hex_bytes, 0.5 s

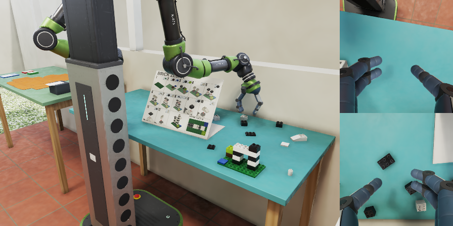R 370 464 1252, -6 100 -7, -80 -1 60, 50, tips 0 -34 145, 12 33 147, -12 33 147. L -345 444 1488, -1 100 0, -78 0 63, 50, tips 0 34 145, 12 -33 146, -12 -33 146. Base. Camera 581, -1 35 94, 100 2 0

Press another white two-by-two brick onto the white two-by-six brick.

2EDA738FB8147517A09AF8008008008008008008008008007FC8008008008008009B2800800800800800800800800800800800800
